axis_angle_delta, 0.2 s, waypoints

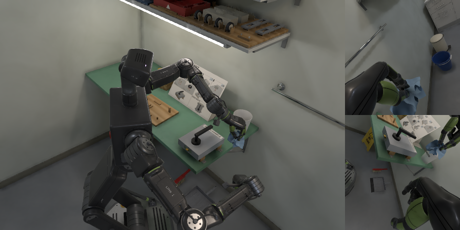R 473 -274 120, 1 0 -100, 19 98 0, 40, tips 15 9 125, 15 85 125, 6 44 74, -10 40 66, -21 39 59. L 559 -35 231, 22 -9 -97, -88 42 -24, 0, tips 16 -38 125, 23 -49 125, 8 -47 125, -10 -43 56, -22 -42 51. Base. Camera 11 -914 1147, 17 76 -63, 98 -19 4

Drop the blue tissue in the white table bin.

right position: -0.1 0.3 0.1; rotation: -0.90 -0.41 0.17 0.1; gripper: 4.1; thumb: 0.0 0.0 0.0; index: 0.0 0.0 0.0; middle: 0.0 0.0 0.0; ring: 0.0 0.0 0.0; little: 0.0 0.0 0.0
left position: -0.1 0.3 0.1; rotation: -0.84 -0.42 0.34 0.1; thumb: 0.1 -2.0 -0.8; index: -0.2 0.9 -0.4; middle: -0.3 0.9 -0.4; ring: 0.0 0.1 0.1; little: 0.0 0.0 0.0
